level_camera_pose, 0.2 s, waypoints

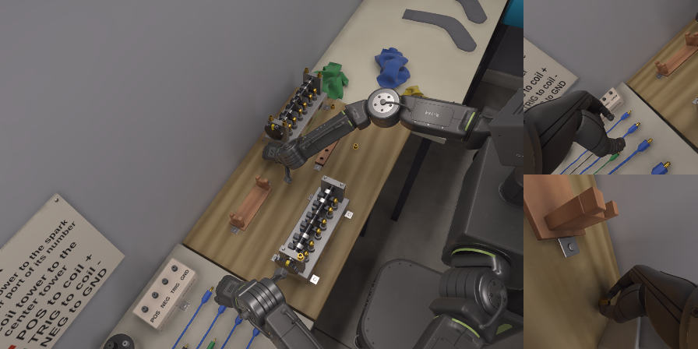R -61 1093 789, 18 87 47, -94 0 35, 2, tips 13 29 105, 13 50 105, 5 37 62, -8 34 55, -18 33 49. L -148 898 256, 0 100 1, 84 1 -54, 20, tips 13 -17 104, 13 -62 105, 6 -36 62, -9 -34 56, -18 -33 50. Base. Camera 1108, -8 83 55, 99 10 0
R485773447518587547406500535002t500500500i500500500m500500500r500500500l500500500 L463724314500600501584501446020t500500500i500500500m500500500r500500500l500500500 B500500500

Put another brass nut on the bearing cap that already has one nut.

R485772447518587547406500535000t502513495i502488495m500500497r500500498l500500499 L463724314500600500584501446020t500501500m500499500
